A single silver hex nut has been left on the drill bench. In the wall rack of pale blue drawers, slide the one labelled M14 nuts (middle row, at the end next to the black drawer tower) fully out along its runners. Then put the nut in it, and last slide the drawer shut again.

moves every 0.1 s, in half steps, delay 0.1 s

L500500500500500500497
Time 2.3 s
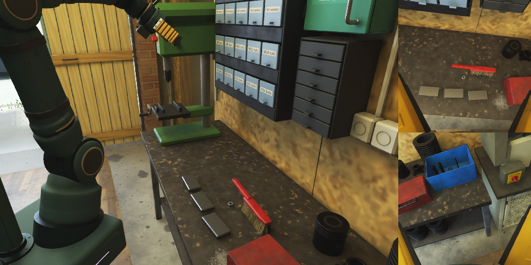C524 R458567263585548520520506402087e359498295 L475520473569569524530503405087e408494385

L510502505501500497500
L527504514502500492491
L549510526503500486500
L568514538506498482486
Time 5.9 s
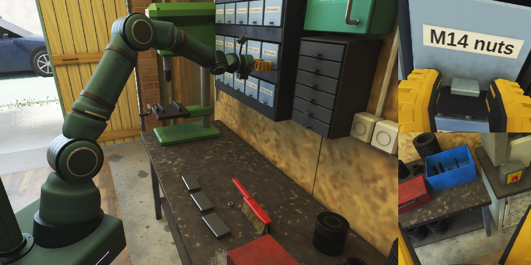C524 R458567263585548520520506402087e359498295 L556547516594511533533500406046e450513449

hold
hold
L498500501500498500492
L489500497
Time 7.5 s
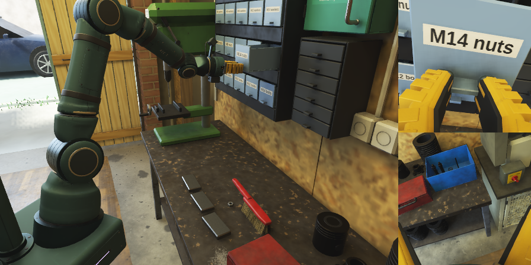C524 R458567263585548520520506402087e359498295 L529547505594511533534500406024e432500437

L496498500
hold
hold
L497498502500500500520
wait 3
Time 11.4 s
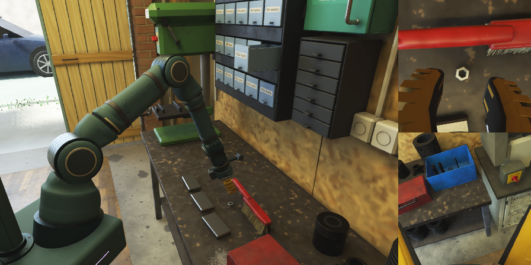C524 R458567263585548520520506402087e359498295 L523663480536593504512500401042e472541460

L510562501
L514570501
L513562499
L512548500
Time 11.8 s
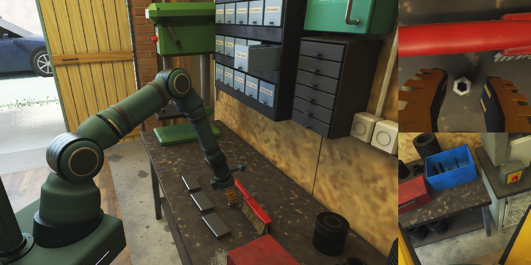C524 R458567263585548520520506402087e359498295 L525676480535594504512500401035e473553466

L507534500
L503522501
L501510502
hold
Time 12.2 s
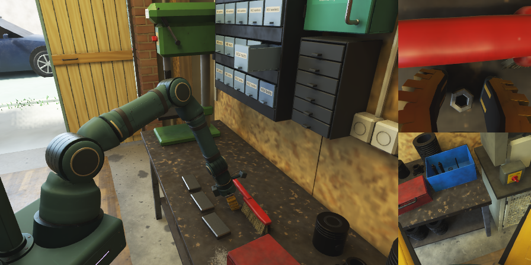C524 R458567263585548520520506402087e359498295 L526683480536593504512500401035e473561470

hold
L501504502500500500490
L501504502500500500490
L501504502500500500490
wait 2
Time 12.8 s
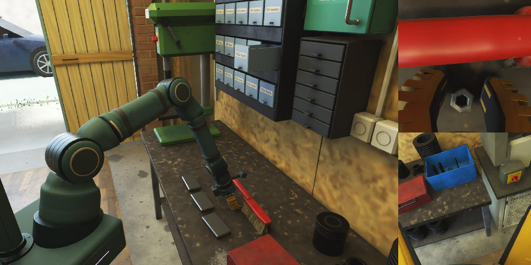C524 R458567263585548520520506402087e359498295 L526683481536593504512500401033e473561470

L502504499500502500486
hold
L501504497500500500500
hold
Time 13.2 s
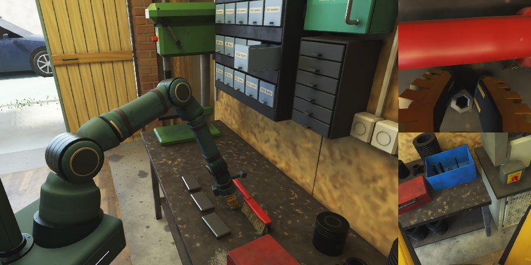C524 R458567263585548520520506402087e359498295 L526683481536593504511500401022e473561470

hold
L496480498500500500492
L492452498
L487420501
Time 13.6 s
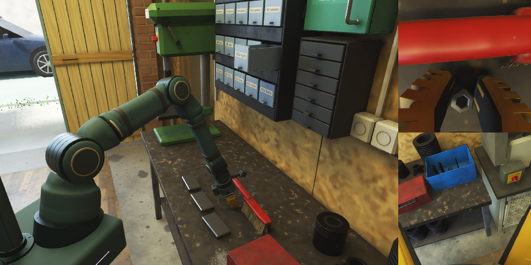C524 R458567263585549520520506402087e359498295 L526680481536593504511500401021e472560470

L483402499
L483394503501498497500
L485396509501496495500
L486392516501494490500
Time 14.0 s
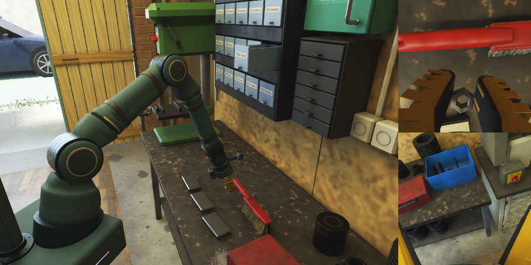C524 R458567263585548520520506402087e359498295 L523658481537593505512501401021e471541461

L488392519501494490500
L490392522503494489500
L493394523502492487500
L491396524502492487500
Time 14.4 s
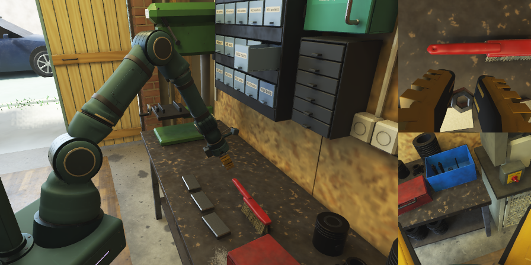C524 R458567263585548520520506402087e359498295 L520634486545589509517501401021e462523453

L491396524503494486500
L494392525503492486500
L493396523502492487500
L492394526503492486500
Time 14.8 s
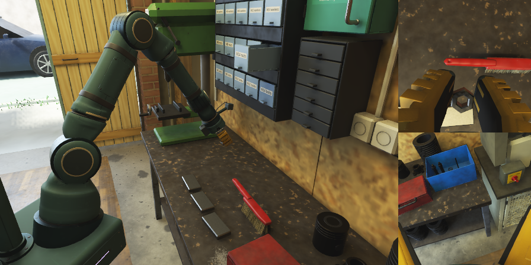C524 R458567263585548520520506402087e359498295 L518611491553584514523501403021e450511446

L492394526503492486500
L495396522503494489500
L496396521503494489500
L499392522503494489500
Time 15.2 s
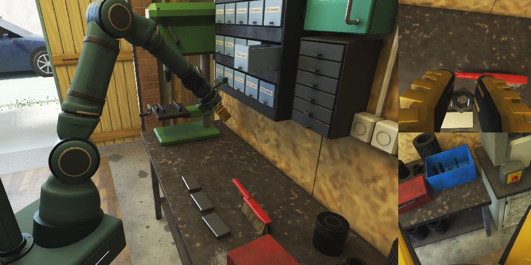C524 R458567263585548520520506402087e359498295 L517588496560578518529501404021e438503440

L500392519502494492500
L502392518502496492500
L505392516502496492500
L509392511
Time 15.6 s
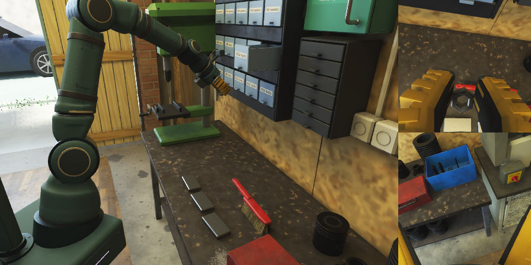C524 R458567263585548520520506402087e359498295 L517564500564573522532500405021e428499436

L511394510501498497500
L512392509
L516394507
L520394506
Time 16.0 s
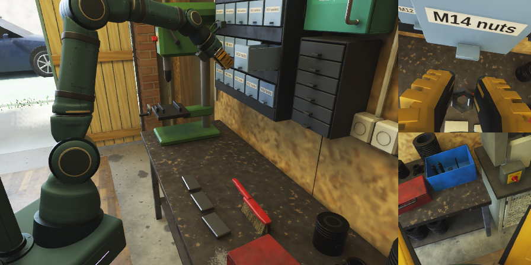C524 R458567263585548520520506402087e359498295 L519540502565572523534500406021e425498434

L526402508
L547420516
L570448523
L583482529499500503500
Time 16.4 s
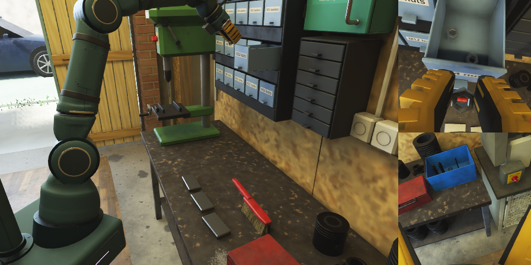C524 R458567263585548520520506402087e359498295 L527520505565572523534500406021e432500436

L580512528499500505500
L560538522496500509500
L537552515496500512500
L521558508495500515500
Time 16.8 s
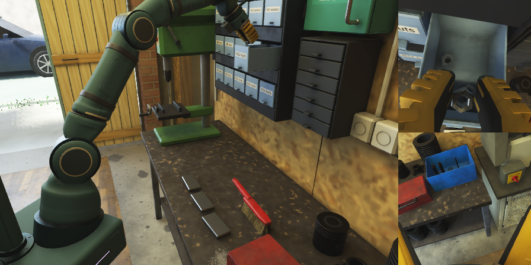C524 R458567263585548520520506402087e359498295 L542524510560577521534500406021e452511444

L514556503495500515500e525528518
L511550503495500515500e522526517
L508542505496500512510
L505524501497500507500
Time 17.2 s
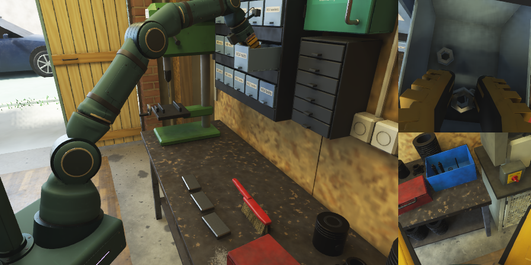C524 R458567263585548520520506402087e359498295 L545535511552584518534500406021e458517448

hold
hold
hold
hold
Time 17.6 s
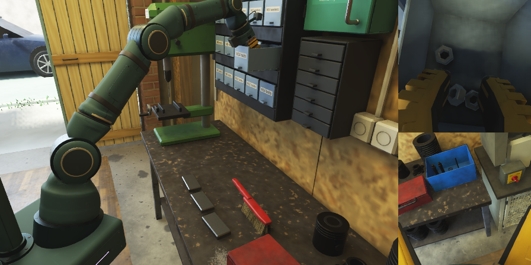C524 R458567263585548520520506402087e359498295 L545537511550585518534500406030e460519448

hold
L500500500
hold
hold
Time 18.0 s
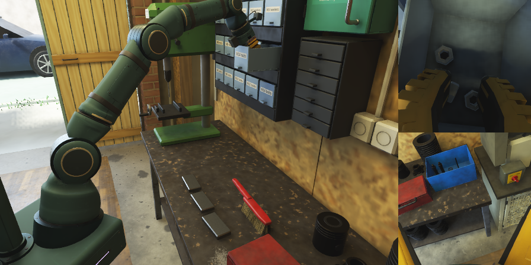C524 R458567263585548520520506402087e359498295 L545537511550585518534500406029e460519448

L495478499503500493500
L491454496504500488500
L484436493506500482500
L480434494507500481500
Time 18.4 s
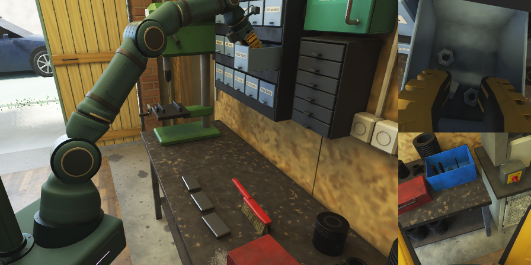C524 R458567263585548520520506402087e359498295 L544531511555581519534500406029e458516447

L462438488507500481500
L444448481506500482500
L422472472503500486500
L414502470504500488500
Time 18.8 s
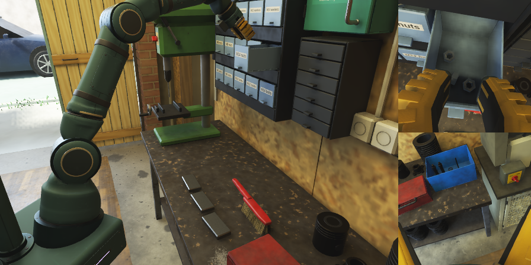C524 R458567263585548520520506402087e359498295 L534519508566572523534500406029e445506442

L437526478506502480500
L468538487510502470500
L490544495511500468500
L497542499511500468500
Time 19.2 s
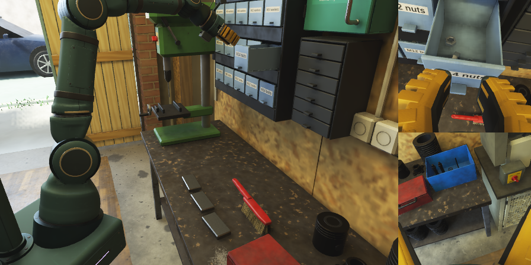C524 R458567263585548520520506402087e359498295 L523524503578557527533500406029e424498433

L504534502509500473500
L510530505509500476500
L520526509507500481500
L533520512504500488500
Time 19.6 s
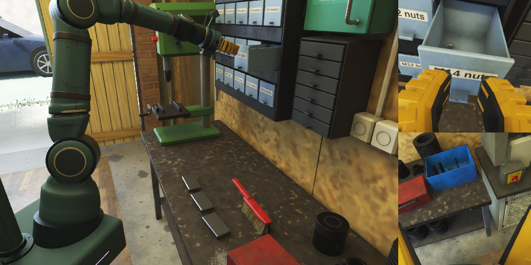C524 R458567263585548520520506402087e359498295 L524532504587538531533500406029e419498434

L547510516
L556502519
L565500521
L574500525
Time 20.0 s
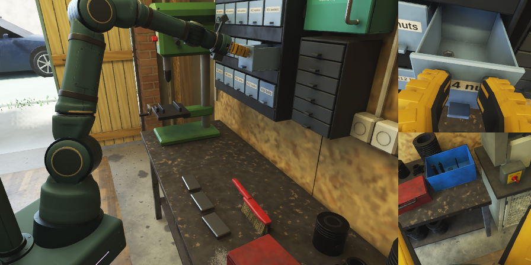C524 R458567263585548520520506402087e359498295 L535534508589535531533500406029e428500437

L577500526
L567500522
L553500517
L535498511
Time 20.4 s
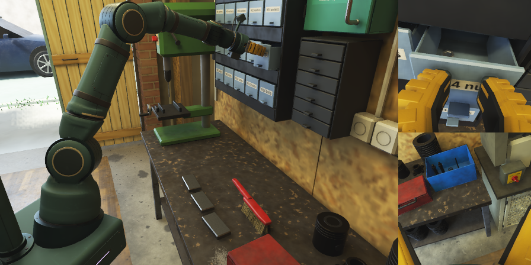C524 R458567263585548520520506402087e359498295 L550534513589535531533500406029e446506439

L524498509
L519500507
L512500504
L509500504
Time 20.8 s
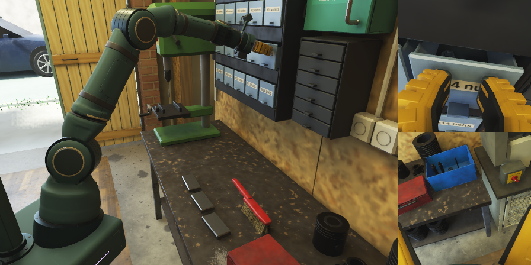C524 R458567263585548520520506402087e359498295 L555534515589535531533500406029e453509439

L507500503
L505500501
hold
L503500501
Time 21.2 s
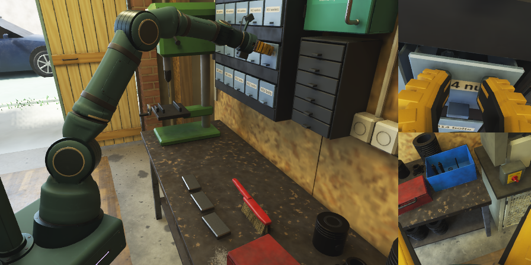C524 R458567263585548520520506402087e359498295 L557534516589535531533500406029e455510440

L503500501
L503500501
L503500501
L504500502
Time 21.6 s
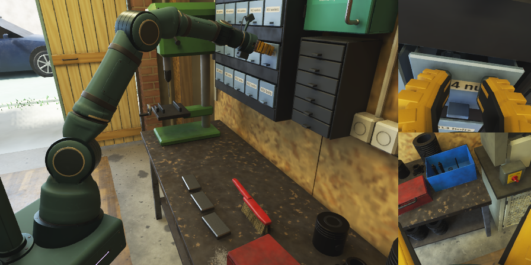C524 R458567263585548520520506402087e359498295 L557534516589534531533500406029e455511440

hold
L504500500500500500496
hold
hold
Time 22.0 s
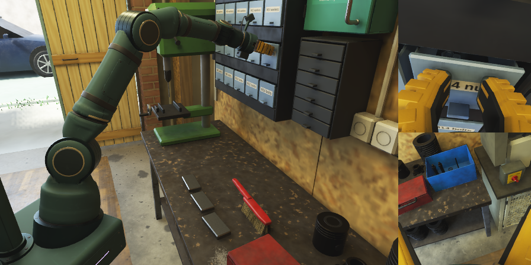C524 R458567263585548520520506402087e359498295 L557534516588535531533500406029e456511440

hold
L504500500
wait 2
L480500491502500499503
L455496480502500496526
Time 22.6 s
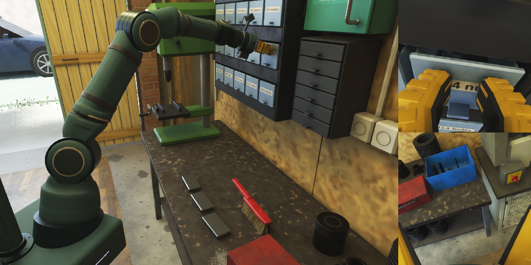C524 R458567263585548520520506402087e359498295 L557534516588535531533500406028e456511440

L428488467504500491500
L410484456503500486540
L408482453505502485534
L418484454505502485520
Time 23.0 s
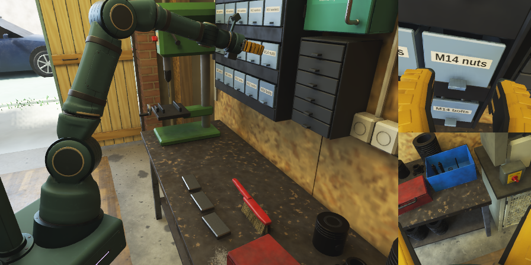C524 R458567263585548520520506402087e359498295 L543532509590527533534500406067e437502438

L438490463504500488500
L458494477502500492500
L479496489502500496500
hold
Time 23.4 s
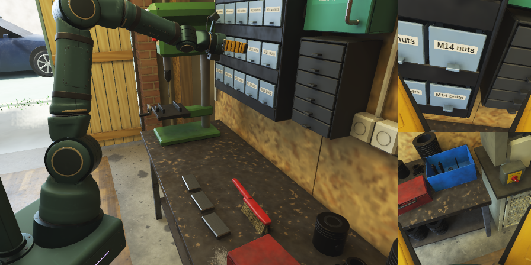C524 R458567263585548520520506402087e359498295 L529529501592518533534500406087e418498435

L500502500
hold
hold
hold
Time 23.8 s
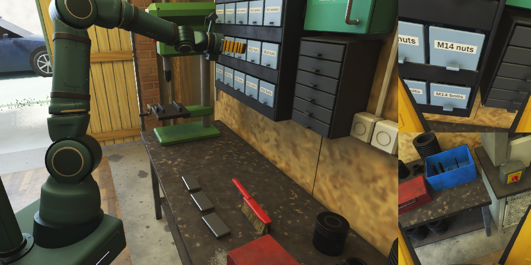C524 R458567263585548520520506402087e359498295 L528529500593517533534500406087e417498435

hold
hold
hold
hold
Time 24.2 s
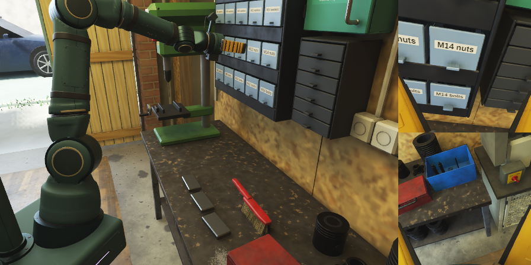C524 R458567263585548520520506402087e359498295 L528529501593517533534500406087e417498435

hold
hold
hold
hold
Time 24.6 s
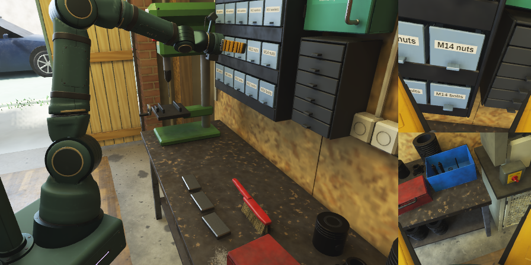C524 R458567263585548520520506402087e359498295 L528529501593517533534500406087e417498435

done
